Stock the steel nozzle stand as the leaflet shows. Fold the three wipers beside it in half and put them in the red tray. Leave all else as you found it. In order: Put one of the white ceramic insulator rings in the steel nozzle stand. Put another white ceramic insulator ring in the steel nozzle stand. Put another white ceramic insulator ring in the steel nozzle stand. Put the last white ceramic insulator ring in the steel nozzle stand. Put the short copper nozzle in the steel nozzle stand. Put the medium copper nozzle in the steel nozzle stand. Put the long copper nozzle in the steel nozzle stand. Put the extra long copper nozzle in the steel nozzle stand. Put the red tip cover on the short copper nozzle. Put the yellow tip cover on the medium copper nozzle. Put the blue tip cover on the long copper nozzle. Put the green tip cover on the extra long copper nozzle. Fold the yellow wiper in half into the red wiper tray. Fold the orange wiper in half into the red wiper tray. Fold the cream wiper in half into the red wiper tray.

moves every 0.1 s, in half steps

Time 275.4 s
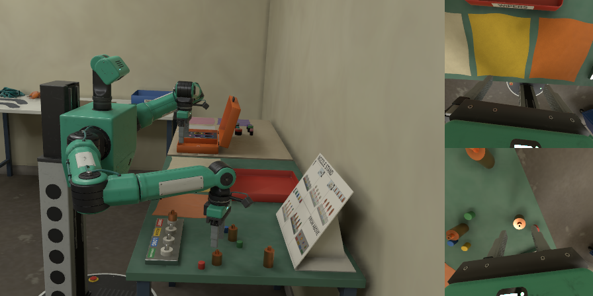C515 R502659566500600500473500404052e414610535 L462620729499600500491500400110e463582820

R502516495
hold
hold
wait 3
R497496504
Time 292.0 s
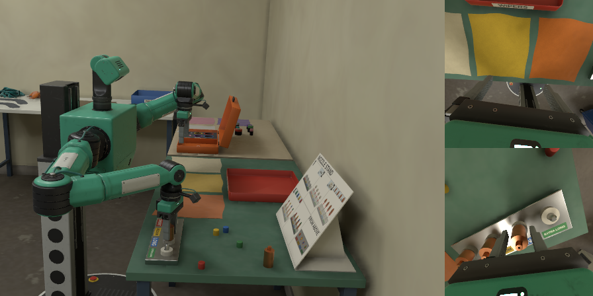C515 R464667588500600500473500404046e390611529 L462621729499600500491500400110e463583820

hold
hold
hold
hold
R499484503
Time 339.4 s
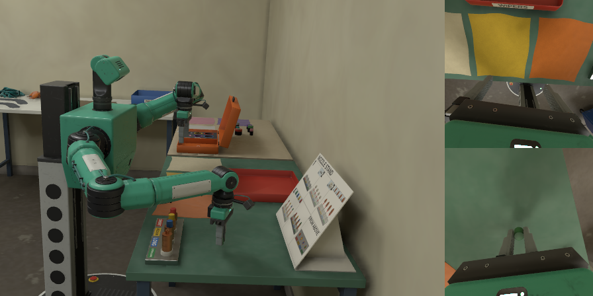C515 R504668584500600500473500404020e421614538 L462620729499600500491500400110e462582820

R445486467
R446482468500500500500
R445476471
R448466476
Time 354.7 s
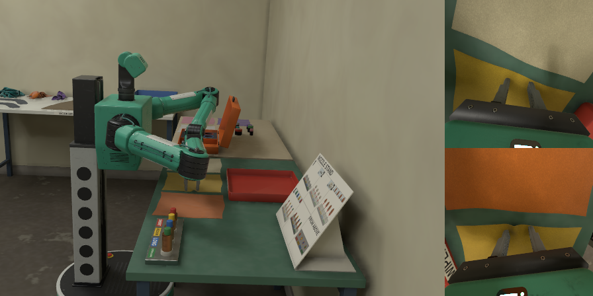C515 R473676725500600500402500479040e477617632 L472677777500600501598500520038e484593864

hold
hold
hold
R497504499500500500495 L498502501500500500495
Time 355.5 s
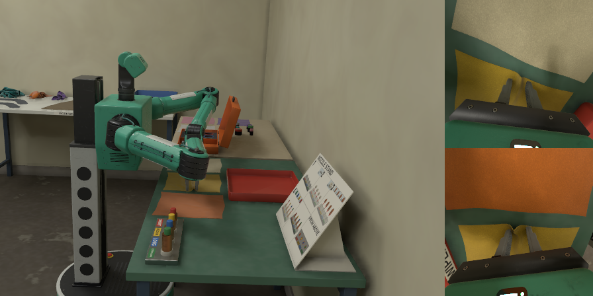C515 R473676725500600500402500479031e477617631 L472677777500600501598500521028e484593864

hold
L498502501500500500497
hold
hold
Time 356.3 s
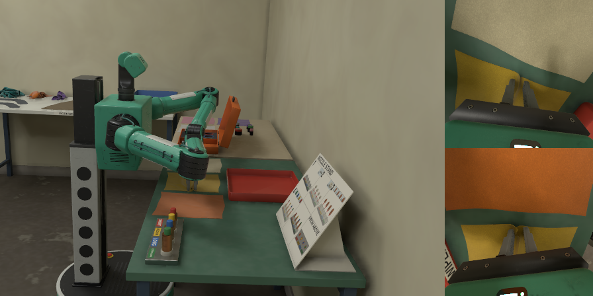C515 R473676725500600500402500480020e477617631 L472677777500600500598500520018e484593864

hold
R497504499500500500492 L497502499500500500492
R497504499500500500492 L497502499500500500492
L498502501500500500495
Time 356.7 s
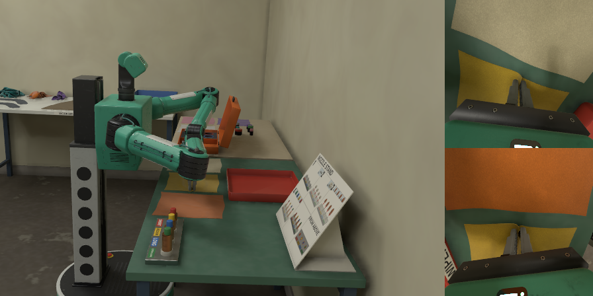C515 R473676725500600500402500480008e477617631 L472677777500600500598500521005e484593864

hold
hold
hold
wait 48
R497496499 L498494501
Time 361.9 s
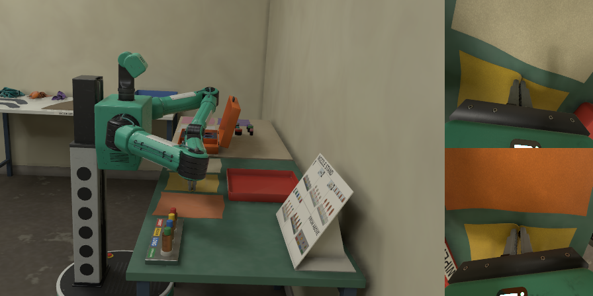C515 R473676725500600500402500480008e477617631 L472677777500600500598500521002e484593864

R497486499 L497486499
R497478499500500500495 L497478499
R498474501 L497474502
R498472501 L497472502
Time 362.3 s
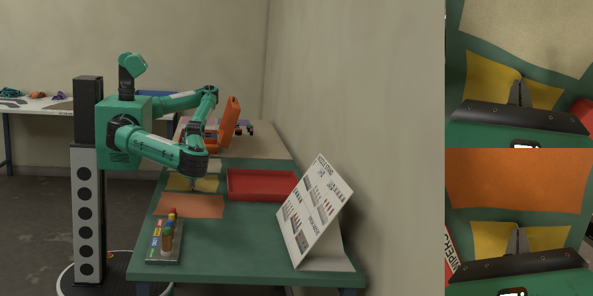C515 R473672725500600501402500480002e477615631 L472672777500600500598500521002e483590864

R498470501 L498468501
R497466499 L498466501e492474507
R500464500 L498464501
R498462501 L498464501
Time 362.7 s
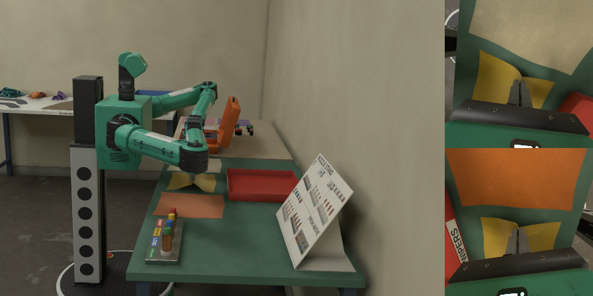C515 R473665725500600501402500480002e477611631 L472665777500600500598500521002e482585865

R498462501 L498462501
R498460501 L498460501
R498460501 L498460501
R497460499 L497460499
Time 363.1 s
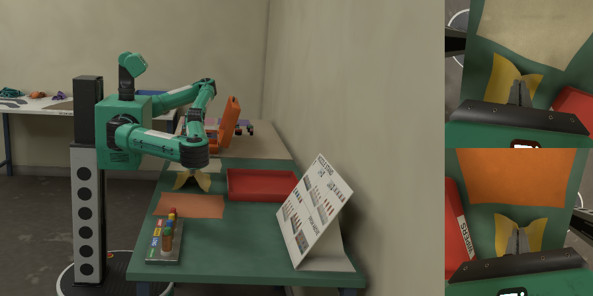C515 R473656725500600501402500480002e477607631 L472657777500600500598500521002e480581867

R497460499 L497460499
R500460500 L498460501
R498460501e500472504 L498460501e489478504
R498462501 L498462501e489478504
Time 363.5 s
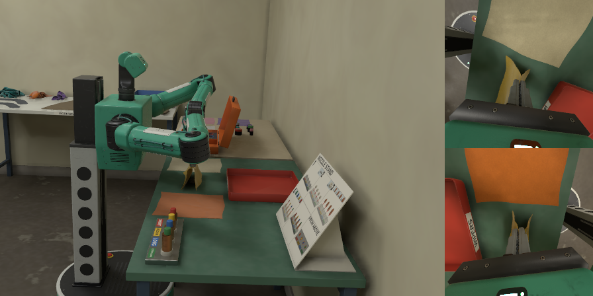C515 R473647725500600500402500480002e477601632 L472648777500600500598500521002e477576868

R498464501 L498464501e490482503
R498466501 L498466501
R498468501 L498468501
R498472501 L498472501
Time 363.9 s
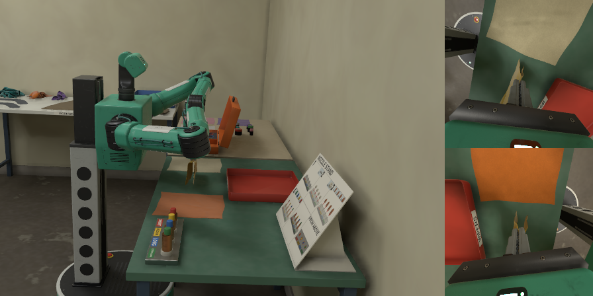C515 R473640725500600501402500480002e477597632 L472641777500600500598500521002e475572868

R497474499 L498474501
R499476498 L497476499
R497480499 L497480499
R498488501 L498488501
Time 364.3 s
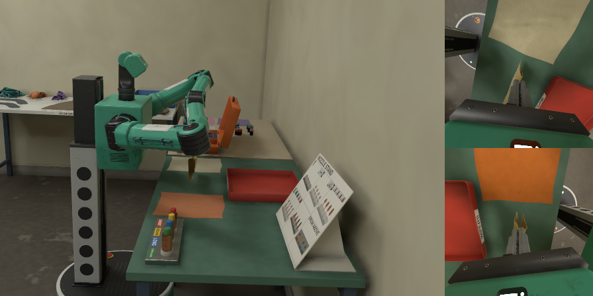C515 R473636725500600501402500479002e477594632 L472636777500600500598500521002e474570869

L498496501
hold
hold
hold
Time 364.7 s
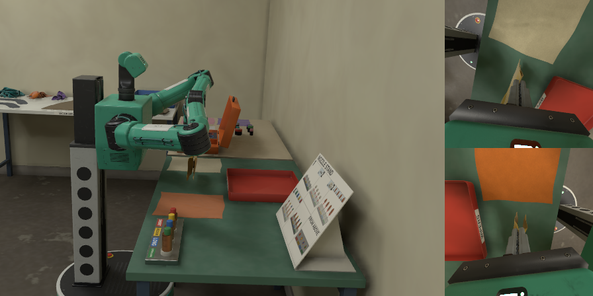C515 R473636725500600500402500479002e477594632 L472636777500600500598500521002e474570869

hold
hold
hold
hold
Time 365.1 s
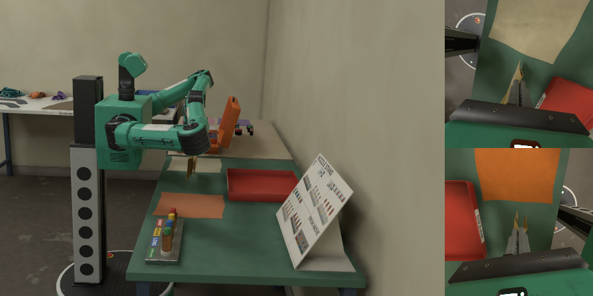C515 R473636725500600500402500479002e477594632 L472636777500600500598500521002e474570869

hold
hold
hold
hold
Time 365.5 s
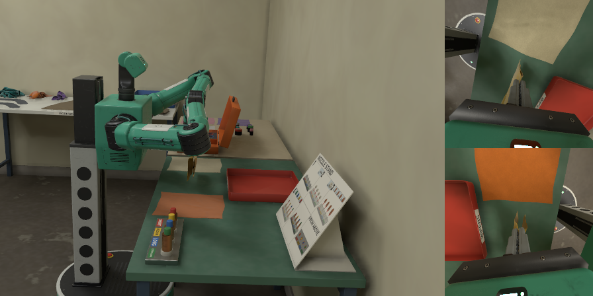C515 R473636725500600500402500479002e477594632 L472636777500600500598500521002e474570869

hold
hold
hold
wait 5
R509492500499500498500 L509492500
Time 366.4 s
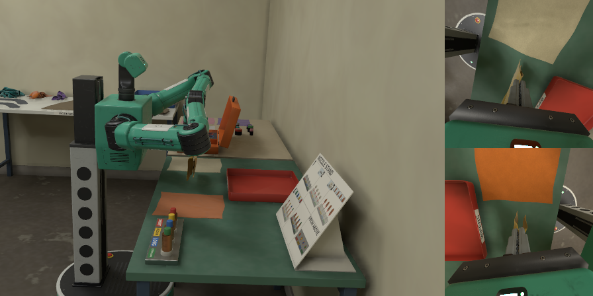C515 R473636725500600500402500479002e477594632 L472636777500600500598500521002e474570869

R521486497 L521486497
R529482498 L529482498499502498500
R532482496499500498500 L530482497
R535482497500500496500 L535482497501500497500e500494496
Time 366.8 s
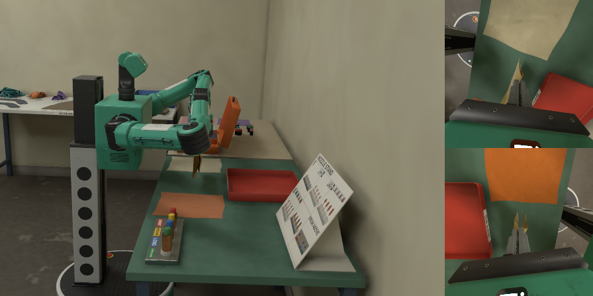C515 R480632724501600500402501479002e477594632 L479633776501600500598499520002e474570869

R537482497 L538482495e502492492
R541482495 L541482495500500496500
R545484495500500496500 L545486495
R548488496 L550488495501500497500
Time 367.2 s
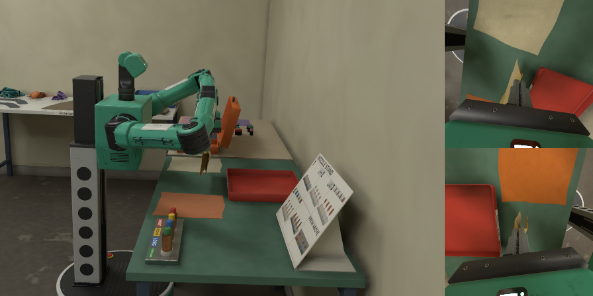C515 R490629723503600500402503479002e476593632 L489630775503600500598497520002e474569867

R552490494e501498502 L552490494501500497500
R555494492500500496500e501498502 L553494493500500496500
R556496494e503504501 L556496494
R559498495500500496500e506506506 L561498494500500496500
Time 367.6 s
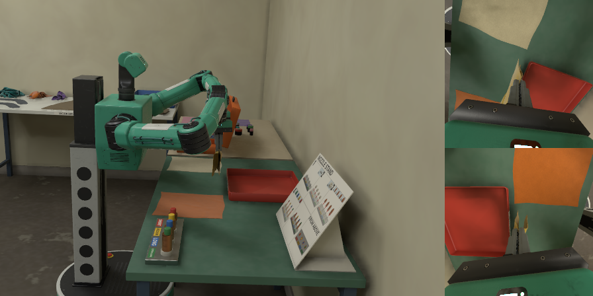C515 R502628722505600500402505479002e477593632 L501629774505600500598495520002e477570864

R561498494500500496500e507506508 L561498494500500496500
R563498494500500496500e509502511 L562498493500500496500
R565498493500500496500 L564498492500500496500
R565498493500500496500 L567498492500500496500
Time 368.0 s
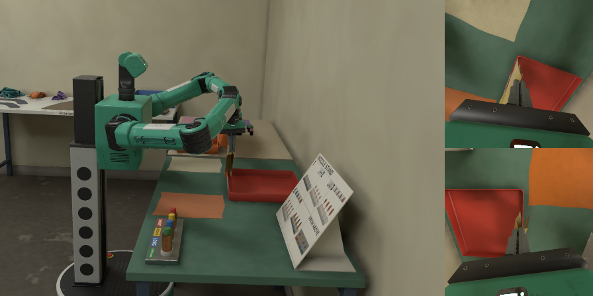C515 R517628720507600500402507480002e478593634 L516629772507600500598493520002e480572860

R565498493500500496500 L567498492500500496500
R567498492502500495500 L567498492500500496500
R567498492502500495500 L567498492500500496500e515502469
R567498492500500496500 L567498492499500494500
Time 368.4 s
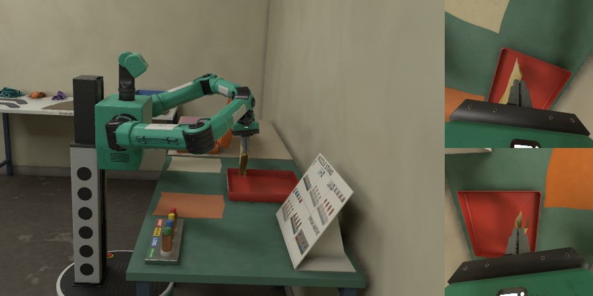C515 R532628718510599500403510480002e481594637 L531629770510600500597490520002e483573854

R567496492499500494500 L567496492
R567496492 L568498494500500496500
R568498494500500496500 L567498492500500496500
R567498492500500496500 L567498492500500496500
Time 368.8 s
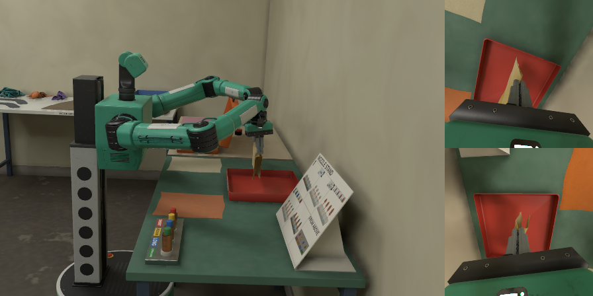C515 R547628716512599500403512480002e484594642 L546629769512599500597488520002e486575847

R565498493501500493500 L567498492500500496500
R565496493 L564498492500500496500
R562496493500500496500 L561498494499500494500
R559496495500500496500 L559498495
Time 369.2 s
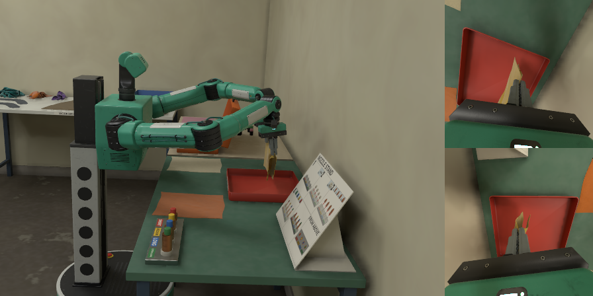C515 R561628715515599500403515480002e487594648 L560629767515599500597485520002e490578838

R557496496500500496500 L556498494500500496500
R556498494500500496500 L553498493500500496500
R552500494500500496500 L552500494500500496500
R548504496500500496500 L550506495500500496500
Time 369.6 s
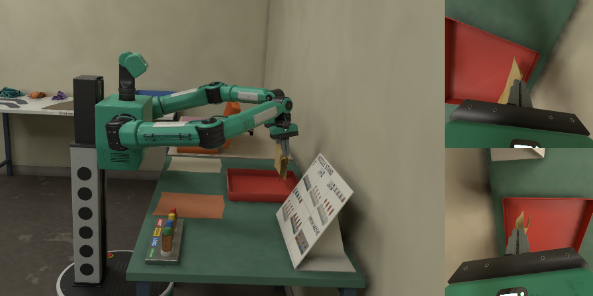C515 R573629713517599500404517479002e490594656 L573629766517599500596483520002e492581828

R546510497500500496500 L546512497
R540516498500500496500 L541516500500500496500
R536518498 L536520498
R530520500500500496500 L530522500501500497500
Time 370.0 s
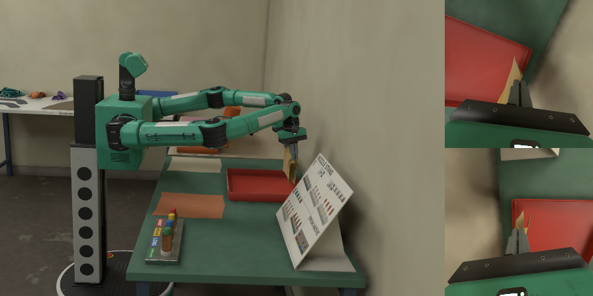C515 R583633713519598500404519479002e493595662 L582634765519598500596482520002e494585818

R526524501 L525524500501500497500
R521524500 L521524500500500496500
R516520500 L514522501
R508510502 L506510503
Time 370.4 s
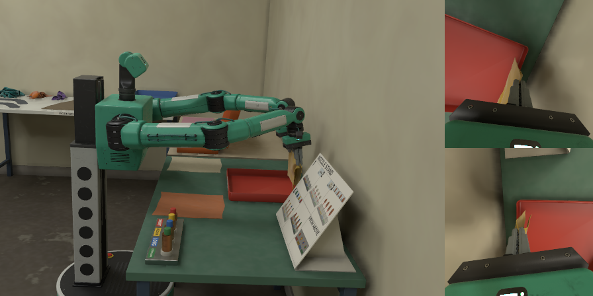C515 R587638713520598500404520479002e494598666 L587639765520598500596480520002e495589813

R499502503499500498500 L499502503
hold
hold
hold
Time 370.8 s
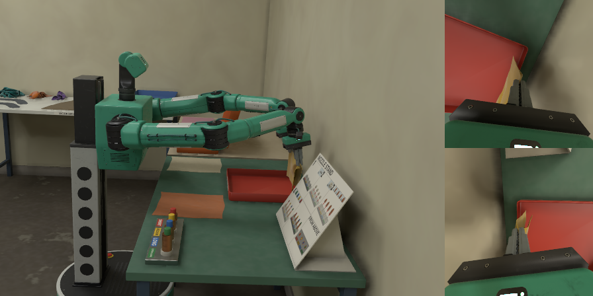C515 R587638713521598500404520479002e494598666 L587639765521598500596480520002e495590813

hold
R497496504
L495498503
hold
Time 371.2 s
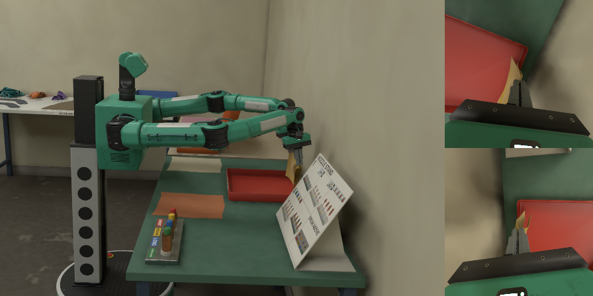C515 R587638713521598500404520479002e495598667 L587639765521598500596480520002e495590813

R497498502
hold
hold
hold
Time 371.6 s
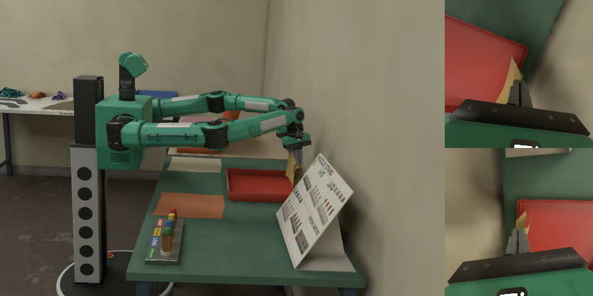C515 R587638713521598500404520479002e495598667 L587639765521598500596480520002e495590813

hold
hold
hold
hold
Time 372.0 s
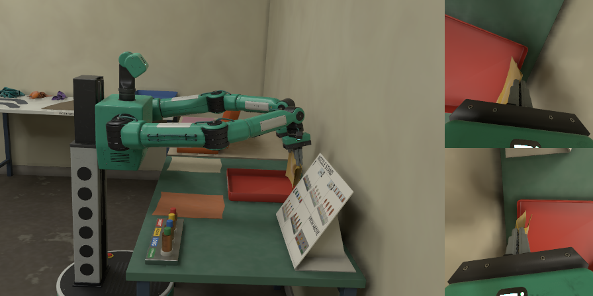C515 R587638713521598500404520479002e495598667 L587639765521598500596480520002e495590813

hold
hold
hold
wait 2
R496504500501500497500 L495504503
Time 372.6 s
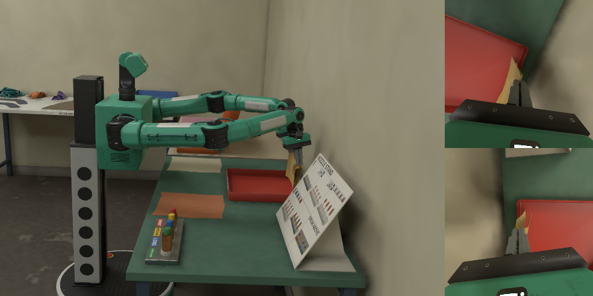C515 R587638713521598500404520479002e495598667 L587639765521598500596480520002e495590813

R493510499 L492510502501500497500
R491514500 L490514503
R490516503501500497500 L489516501499500498500
R489518501 L489518501499500498500
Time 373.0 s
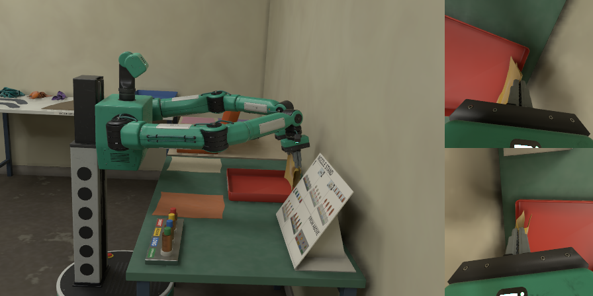C515 R586641713522597501405522479002e494600664 L586642765522598500596479520002e495590817

R488518500 L489518501500500496500
R485518502500500496500 L485516502
R482518501 L482516501501500497500
R478518498 L478516501500500496500
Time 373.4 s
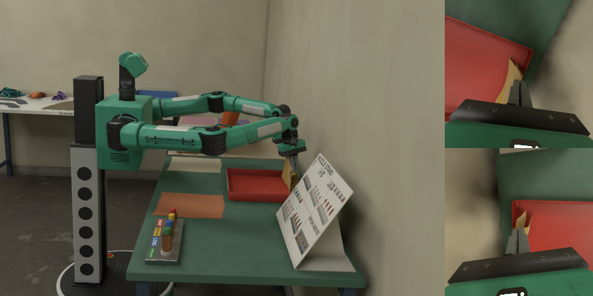C515 R584646713525597500405524480002e492602659 L583646765524597501595476520002e495591822

R476516502501500497500 L475516500500500496500
R473516501500500496500 L472514504
R470514500500500496500 L470514500501500497500
R470514500 L470514500500500496500e497496523
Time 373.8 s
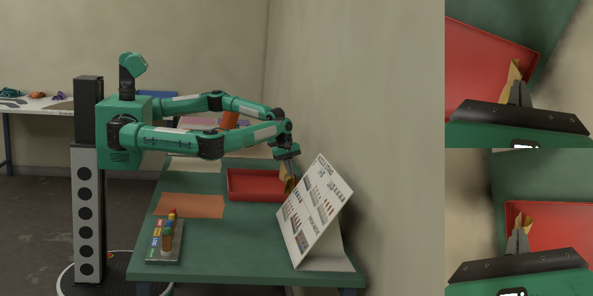C515 R578650713527596500406527480002e490604653 L578650765527596501594474520002e495591828

R469516501501500497500 L470516500500500496500
R469518501500500496500 L470516503500500496500
R470518500500500496500 L469518501500500496500
R470518500500500496500 L470518500
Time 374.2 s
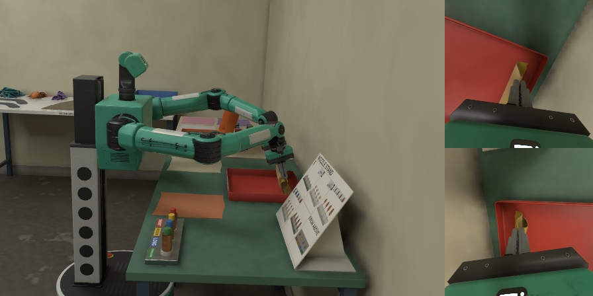C515 R572654713530595501407529480002e488607647 L572654765530595501593470520002e493589834

R469518501500500496500 L470518500500500496500
R470520500500500496500 L469520501500500496500
R470520500500500496500 L469520501500500496500
R470518500e491502484 L471520502500500496500
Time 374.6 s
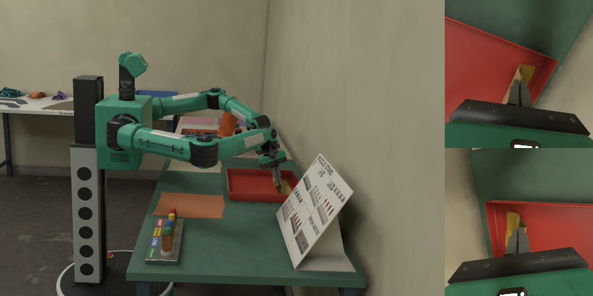C515 R566658713533594500408533480002e485609642 L565659765533594500592468520002e493590839

R470518500501500497500e491504484 L473518501e501508506
R470518500500500496500 L470518500500500496500e499502507
R470518500500500496500 L470518500
R473518501500500496500 L473518501500500496500
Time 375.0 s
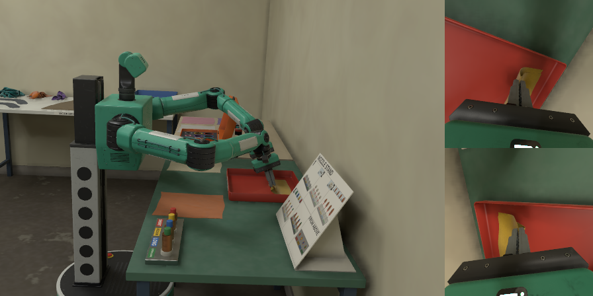C515 R561662713536593500408535480002e482610638 L560663765536593500592465520002e492590842

R473518501500500496500 L476516502500500496500
R473518501 L475516500
R475516500501500497500 L475516500501500497500
R477514499500500496500 L476516502500500496500
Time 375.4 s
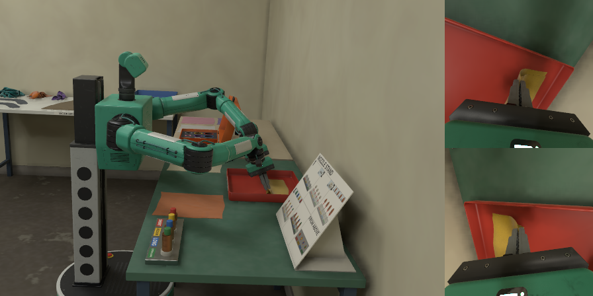C515 R555667713538592501410538480002e480612635 L555667765538592500591463520002e492590844

R478514501 L476516502500500496500
R480514502501500497500 L479514500
R480514502501500497500 L482512501501500497500
R481512499 L482512501
